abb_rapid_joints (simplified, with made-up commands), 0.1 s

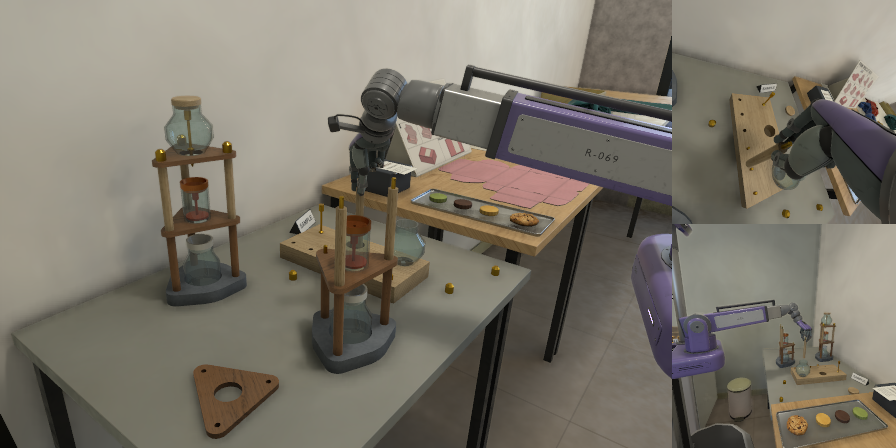R joints 2 99 73 -30 -80 58, 663 -99 241, -2 3 -100, 50 -86 -3, 9, tips 15 35 122, 24 58 122, 6 60 123, -8 28 66, -17 31 58. Torso joints 602. Base. Camera 355 849 587, 32 -86 -40, -93 -36 2
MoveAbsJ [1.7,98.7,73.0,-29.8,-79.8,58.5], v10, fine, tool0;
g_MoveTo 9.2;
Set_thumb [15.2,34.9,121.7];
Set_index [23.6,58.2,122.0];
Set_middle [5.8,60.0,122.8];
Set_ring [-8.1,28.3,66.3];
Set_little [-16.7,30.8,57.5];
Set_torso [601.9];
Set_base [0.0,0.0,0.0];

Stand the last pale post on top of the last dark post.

MoveAbsJ [-0.7,103.3,101.1,-26.3,-87.7,57.8], v1500, fine, tool0;
g_MoveTo 0.0;
Set_thumb [15.5,44.4,118.2];
Set_index [22.8,55.2,121.0];
Set_middle [5.7,54.0,120.6];
Set_ring [-8.1,28.2,64.1];
Set_little [-16.6,30.5,57.0];
Set_base [0.0,-0.2,0.0];
